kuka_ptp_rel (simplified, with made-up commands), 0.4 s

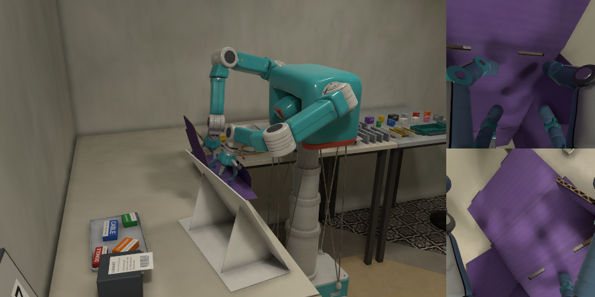R joints 115 14 -143 98 -66 48 170, 410 -212 868, 2 -49 -87, 1 87 -49, 126, tips 0 -86 115, 88 0 113, 0 79 118, -96 0 109. L joints 67 32 -80 103 56 -65 -34, 430 28 858, 24 -26 -94, 56 83 -9, 65, tips 0 39 123, 39 0 123, 0 -39 123, -39 0 123. Torso joints 484. Base. Camera 887 1508 1538, -28 -90 -34, -95 31 -1

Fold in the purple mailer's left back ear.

L: PTP_REL {A1 -1.28, A2 11.60, A3 0.19, A4 5.49, A5 15.34, A6 2.24, A7 -18.71}
L: GRIP(65.4)
